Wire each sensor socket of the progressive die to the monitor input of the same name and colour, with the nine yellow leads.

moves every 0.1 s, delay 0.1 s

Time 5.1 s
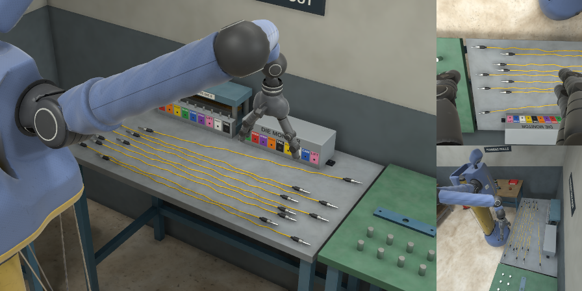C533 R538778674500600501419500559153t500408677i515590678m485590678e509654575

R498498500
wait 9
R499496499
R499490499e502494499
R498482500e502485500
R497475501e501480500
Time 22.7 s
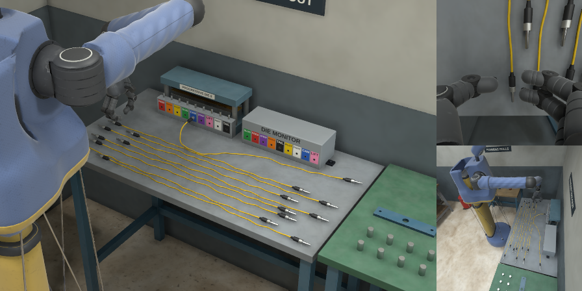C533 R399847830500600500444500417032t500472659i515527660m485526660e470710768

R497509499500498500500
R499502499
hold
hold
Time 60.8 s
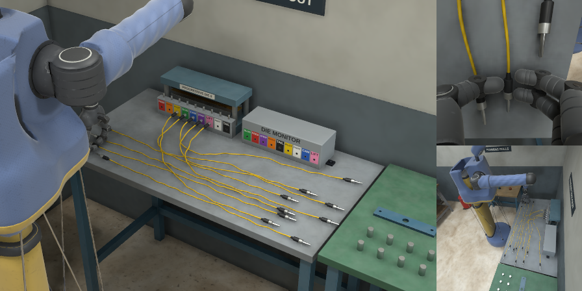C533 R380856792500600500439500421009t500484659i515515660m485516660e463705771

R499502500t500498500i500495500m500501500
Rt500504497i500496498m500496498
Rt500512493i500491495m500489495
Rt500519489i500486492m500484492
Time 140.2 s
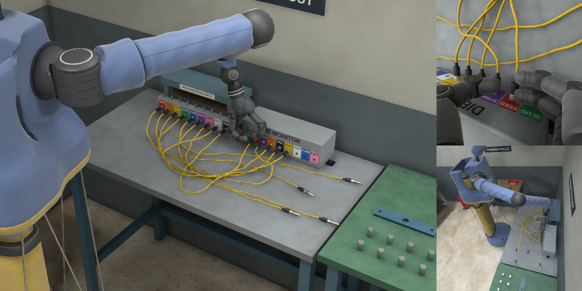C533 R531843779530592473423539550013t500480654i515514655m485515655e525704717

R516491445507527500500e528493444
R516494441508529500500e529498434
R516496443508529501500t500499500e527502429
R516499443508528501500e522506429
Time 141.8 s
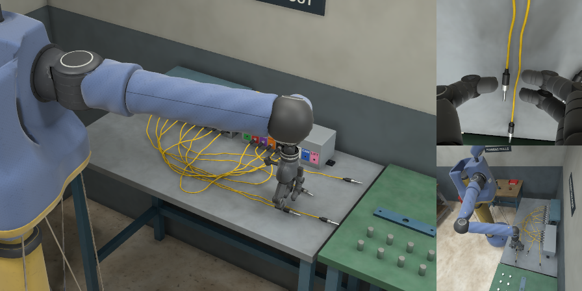C533 R556849691500600500552500585032t500472659i515526660m485526660e540711598

R499504499
R498500499
hold
hold
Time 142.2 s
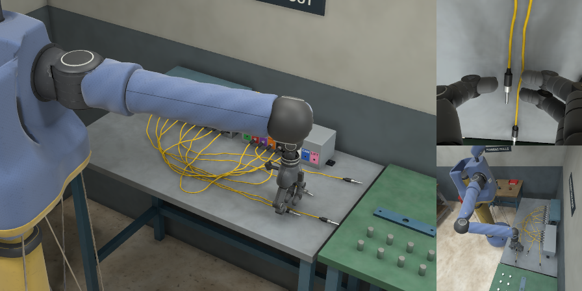C533 R557852690500600500554500584032t500472659i515526660m485526660e539712597

hold
hold
hold
R499498501
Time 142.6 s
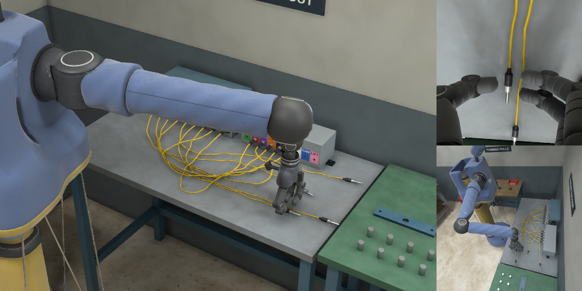C533 R557851690500600500554500584032t500472659i515526660m485526660e539712597

R499498501
hold
hold
R497502498t500506500i500495500m500495500
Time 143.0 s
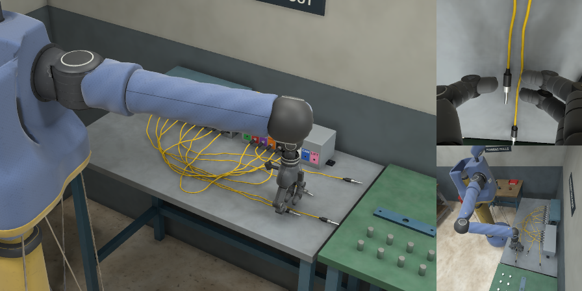C533 R557851691500600500554500584032t500472659i515526660m485526660e539712598

R495506496500500501500
R496508497i500495500m500495500
R498508498t500503500i500496500m500496500
R497506497
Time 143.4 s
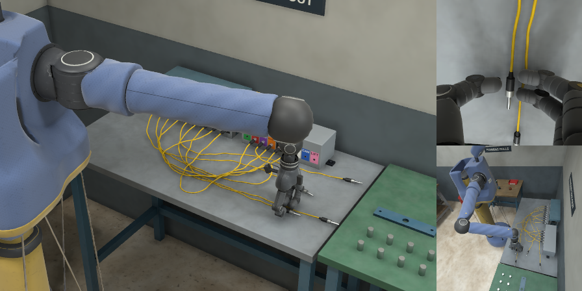C533 R556855690499600500553501584021t500478659i515521660m485521660e540712598

R496502496t500502498i500496498m500497499
Rt500501500i500499500m500499500
Rt500502499i500497499m500497499
Rt500506497i500494498m500494498
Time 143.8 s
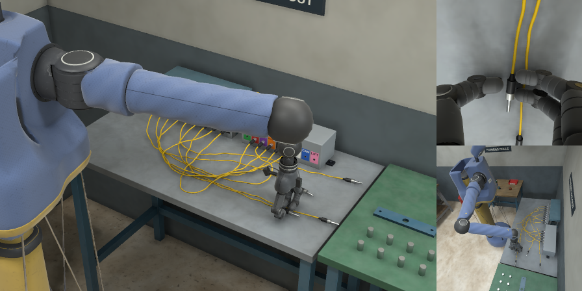C533 R555856689500600500553500584016t500480658i515518660m485519659e540712598

Rt500500501i500501501m500500501
hold
Ri500503501m500503502
R499498499i500502501m500503502
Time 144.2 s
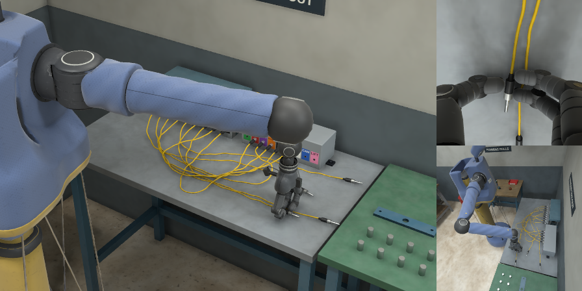C533 R555856689500600500553500584014t500481658i515517660m485517659e540713598

R499499498t500499500m500503502
hold
Ri500501500
hold
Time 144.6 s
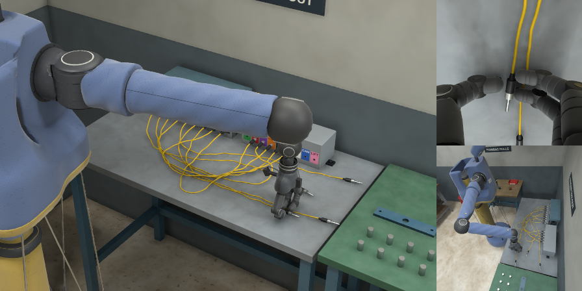C533 R555856689500600500553500585016t500480659i515518660m485518660e539713597

Rm500503502
R499500499t500505500i500495500m500496501
R499502499m500495500
R499503499t500505500i500495500m500495500
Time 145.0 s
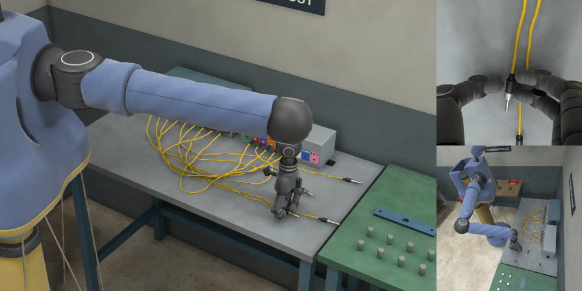C533 R555856689500600500553500585012t500483659i515516660m485517660e539713597

Rt500504500i500495500m500501500
Rt500498500i500495500
Rt500502498i500497498m500497499
Rt500510494i500492495m500491497
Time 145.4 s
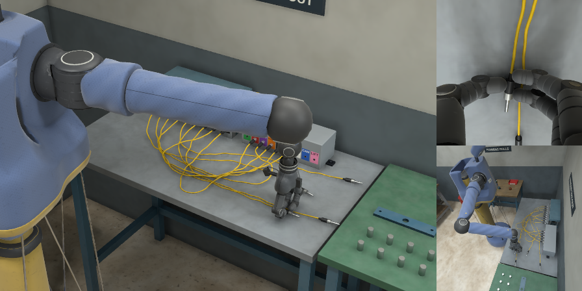C533 R555856689500600500553500585008t500484659i515513660m485516659e539713598

Rt500517489i500487492m500485494
Rt500517489i500486492m500485493
Rt500514490i500487493m500486494
R498495497t500515490
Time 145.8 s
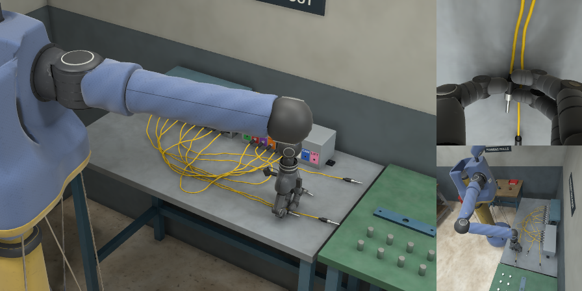C533 R556856689500600500553500585004t500487657i515512659m485515658e540713598

R498485497i500487493m500485494
R498473502501499500500t500516489i500486492m500485493
R499467507502496501500
R501469516503488502500t500517488i500485492m500484492
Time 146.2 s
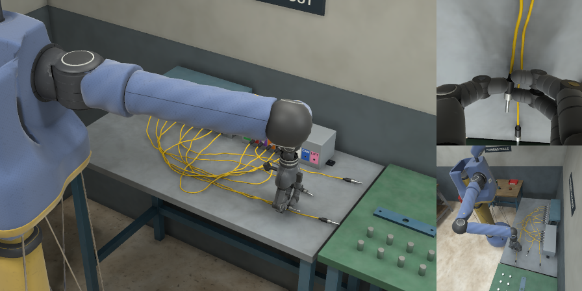C533 R555847690499600502551499586004t500487658i515511659m485514659e538712593

R502477529505479502500
R504486540508472503500
R505494544509468504500
R505498545510466504500
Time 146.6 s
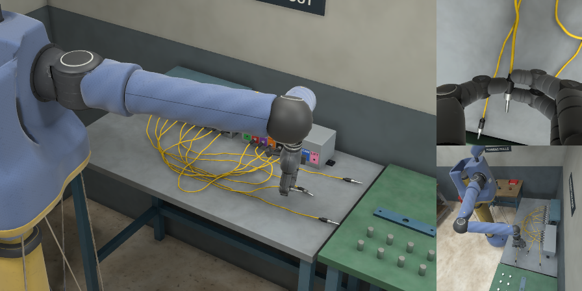C533 R557841703494599509520492598004t500487658i515511659m485514659e539711597

R505499545510466504500
R505499545510467504500
R505499546510467504500e510498548
R505501546510466504500
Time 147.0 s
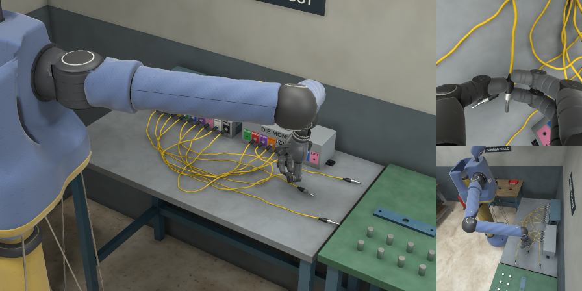C533 R560841726478596517465476590004t500487658i515511660m485514659e545711618

R506505547510466504500
R505512543510468504500
R504514540509471503500
R503511529507478502500e498505554
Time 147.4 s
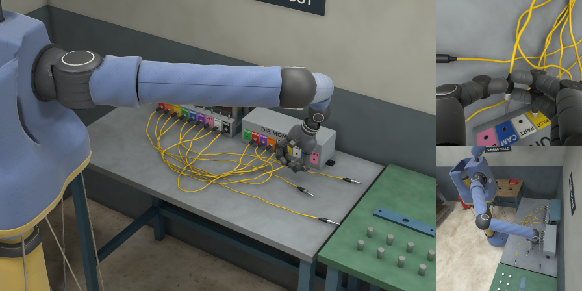C533 R562845744465592517432463563004t500487658i515511660m485514659e547711638

R501506516504488500500
R499501506502495499500
R498499500
R499498499501500500500
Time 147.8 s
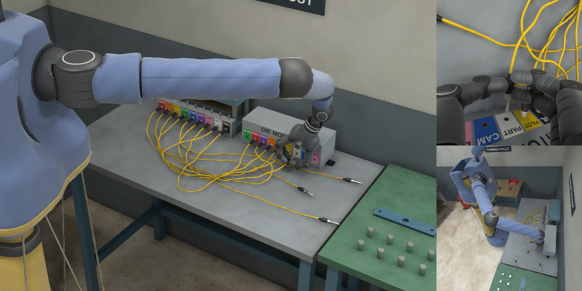C533 R563848751461591515423459549004t500487658i515511660m485514659e546712653

hold
hold
R498499501
R500499503502501498500
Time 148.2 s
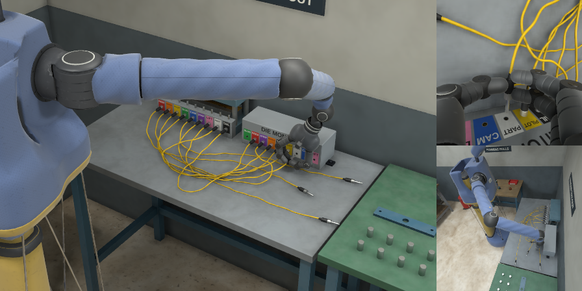C533 R563848751461591516423459548004t500487658i515511660m485514659e546713653

R503499505504502497500
R504498506
R504498507
R505498510
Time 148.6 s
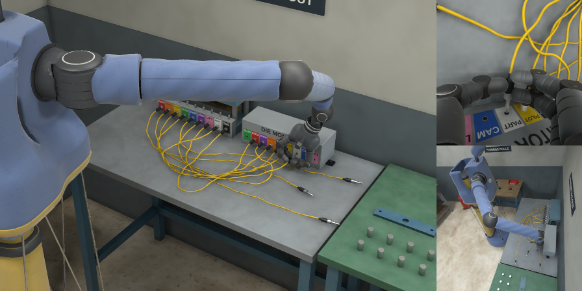C533 R564848754464591520423459548004t500487658i515511660m485514659e546713651

R506498511
R507498511
R508498513
R509498515
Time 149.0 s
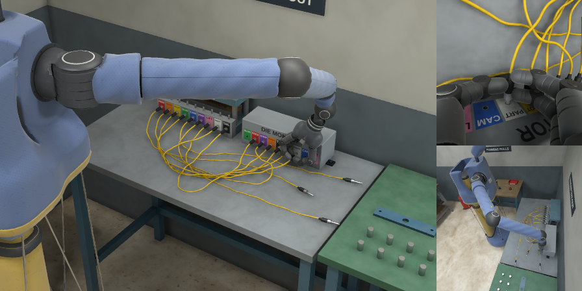C533 R567848758464591519423459548004t500487658i515511660m485514659e546714656

R509499516
R508498513
R507498512499501500500
hold
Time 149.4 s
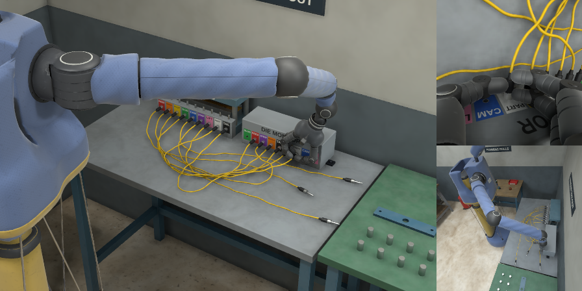C533 R569848760465591521422459547004t500487658i515512660m485514659e545715660

hold
R505498508t500518488
R502498505t500511492i500491494m500490494
R501498503t500497498i500504498m500502498
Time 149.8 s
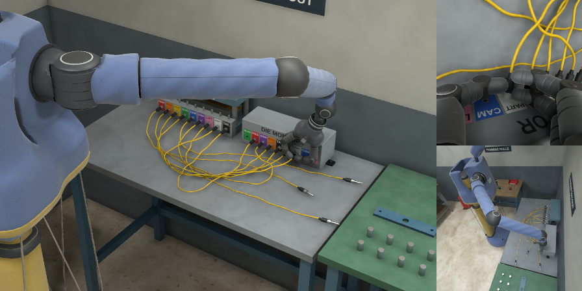C533 R569848760465591521421459547004t500487658i515512660m485514659e546715659

R500498502t500487500i500513500m500511500
R499498502t500485502i500515501m500512501
R497496501i500512502m500512502
R498490500t500496501i500505501m500510502
